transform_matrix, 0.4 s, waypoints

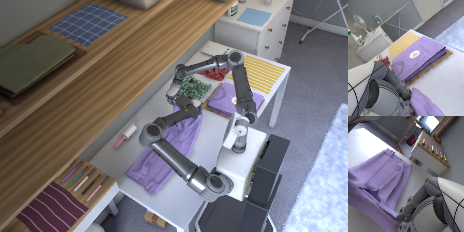R 604 -299 209, -1 -5 -100, 18 98 -5, 0, tips 16 35 134, 25 51 134, 6 51 135, -12 51 132. L 425 -278 209, 0 -5 -100, 11 99 -5, 0, tips 17 -44 135, 25 -57 136, 9 -56 136, -11 -52 131. Base. Camera -193 884 1685, 38 -55 -75, -86 -50 -7
right matrix: -0.983 0.183 -0.006 0.604 0.183 0.982 -0.045 -0.299 -0.002 -0.046 -0.999 0.209; gripper: 0.000; thumb: 0.016 0.035 0.134; index: 0.025 0.051 0.134; middle: 0.006 0.051 0.135; ring: -0.012 0.051 0.132
left matrix: -0.994 0.108 -0.003 0.425 0.108 0.993 -0.048 -0.278 -0.002 -0.048 -0.999 0.209; gripper: 0.000; thumb: 0.017 -0.044 0.135; index: 0.025 -0.057 0.136; middle: 0.009 -0.056 0.136; ring: -0.011 -0.052 0.131
base: 0.000 0.000 0.000

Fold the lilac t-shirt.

right matrix: -0.984 0.176 -0.014 0.604 0.177 0.981 -0.078 -0.280 0.000 -0.079 -0.997 0.245; thumb: 0.021 0.074 0.114; index: 0.018 0.030 0.123; middle: 0.005 0.039 0.128
left matrix: -0.994 0.107 -0.018 0.425 0.108 0.991 -0.080 -0.258 0.009 -0.082 -0.997 0.244; thumb: 0.024 -0.088 0.110; index: 0.019 -0.033 0.123; middle: 0.006 -0.043 0.128; ring: -0.011 -0.051 0.131
